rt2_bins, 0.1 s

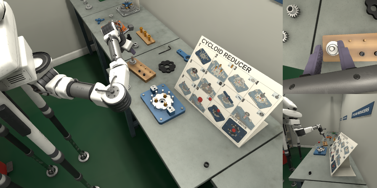R 684 123 115, 44 22 -87, 43 -90 0, 30. Base. Camera 411 -754 846, 21 60 -77, 90 -42 -9

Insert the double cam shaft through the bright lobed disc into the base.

0 128 128 124 127 128 128 185 128 128 128
